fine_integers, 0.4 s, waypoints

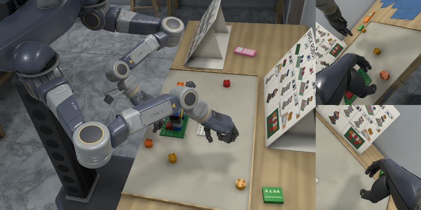R 605 -124 123, 0 0 -100, 97 25 0, 43, tips 15 18 124, 24 76 125, 6 75 126, -10 40 66, -22 39 60. L 341 -73 90, -1 1 -100, -96 28 1, 42, tips 15 -18 124, 23 -75 125, 6 -75 125, -10 -40 66, -22 -39 59. Base. Camera 667 -898 976, -24 71 -67, 97 24 -9
60518,-12435,12290,-19245,-24815,2,4281,1505,1776,12402,2360,7586,12543,604,7530,12561,-1026,4015,6599,-2152,3897,5972,34142,-7291,8970,18843,-25125,-175,4250,1462,-1764,12404,2327,-7509,12483,618,-7518,12487,-989,-4018,6622,-2156,-3941,5941,0,0,0

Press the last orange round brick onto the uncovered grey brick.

67011,-20140,8082,-19622,-24483,-18,4273,1484,1701,12408,2366,7616,12547,604,7630,12561,-1033,4011,6589,-2135,3870,5992,33835,-9988,5636,19193,-24906,-15,4264,1492,-1708,12401,2325,-7513,12480,571,-7555,12491,-994,-4018,6597,-2149,-3948,5920,1,0,0
